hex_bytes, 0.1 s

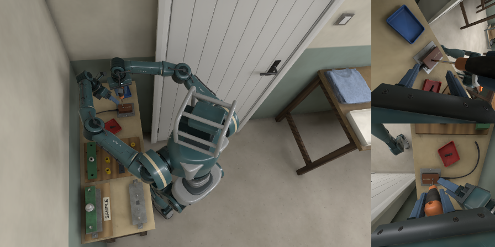R -184 1109 738, -1 100 -1, -91 -2 -42, 33. L -233 1199 741, 58 81 -4, 64 -49 -60, 66. Base. Camera 1307, 13 88 46, 99 -15 0

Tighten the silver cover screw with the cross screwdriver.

80180980A7FE7F79F7FFF800800800800800800659800800800
